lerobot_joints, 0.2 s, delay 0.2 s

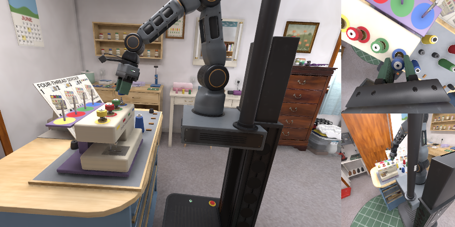R joints -14 5 126 14 33 -40, 435 98 264, 24 22 -94, 68 -73 0, 28. Torso joints 579. Base. Camera 179 744 406, 8 -94 -33, -99 -10 5
{"j1.pos": -14.3, "j2.pos": 4.9, "j3.pos": 126.3, "j4.pos": 14.4, "j5.pos": 33.0, "j6.pos": -40.1, "grip.pos": 30, "t1.pos": 578.6, "forward.pos": 0.0, "left.pos": 0.0, "turn_left.pos": 0.0}

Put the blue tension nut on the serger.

{"j1.pos": -14.3, "j2.pos": 5.6, "j3.pos": 126.3, "j4.pos": 14.8, "j5.pos": 32.2, "j6.pos": -40.4, "grip.pos": 17, "t1.pos": 578.6, "forward.pos": 0.0, "left.pos": 0.0, "turn_left.pos": 0.0}
